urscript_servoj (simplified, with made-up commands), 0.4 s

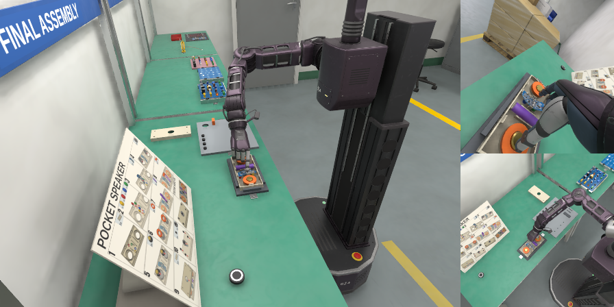R joints 89 13 -109 90 100 -36 -18, 448 125 41, 0 -1 -100, 2 100 -1, 60, tips 13 -10 103, 13 89 104, 5 36 64, -9 34 55, -18 33 50. Torso joints 617. Base. Camera 590 924 624, -10 -82 -56, -99 15 -5
servoj([1.5546, 0.2273, -1.8947, 1.5775, 1.7488, -0.6234, -0.3204])
rq_move(66)
set_thumb([0.013, -0.010, 0.103])
set_index([0.013, 0.089, 0.104])
set_middle([0.005, 0.036, 0.064])
set_ring([-0.009, 0.034, 0.055])
set_little([-0.018, 0.033, 0.050])
set_torso([0.617])
set_base([0.000, 0.000, 0.0000])

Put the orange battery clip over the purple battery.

servoj([1.5732, 0.2817, -1.8750, 1.6130, 1.7722, -0.6512, -0.3485])
rq_move(124)
set_thumb([0.013, 0.004, 0.105])
set_index([0.013, 0.075, 0.106])
set_middle([0.005, 0.037, 0.062])
